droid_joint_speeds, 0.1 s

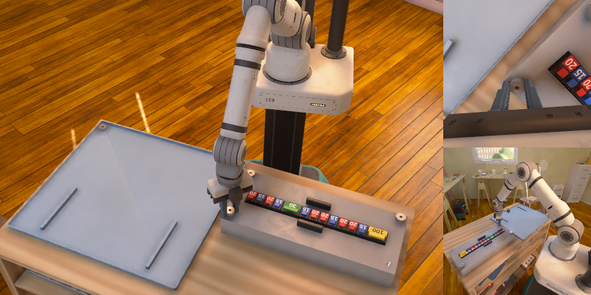R joints 10 46 96 0 38 135, 624 -97 884, 0 0 -100, -59 81 0, 24. Torso joints 556. Base. Camera 1563 72 2003, -72 -14 -68, -18 98 -2

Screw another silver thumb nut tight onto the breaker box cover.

[-0.03, 0.00, 0.00, -0.12, 0.00, 2.07, 1.00, 0.000, 0.000, 0.000, 0.00]
